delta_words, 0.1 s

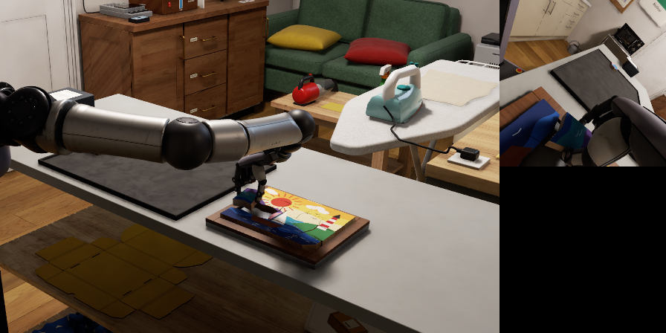R 15 628 1315, -7 99 -8, -80 -1 60, 23, tips 11 13 104, 12 61 105, 6 37 53, -9 36 47. Base. Camera 1522, 1 39 92, 100 -3 0

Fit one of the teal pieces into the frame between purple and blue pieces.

R left 2 down 5 near 1 tipaway 0 close 15t502512498i501488498m500500500r500500500 B500500500
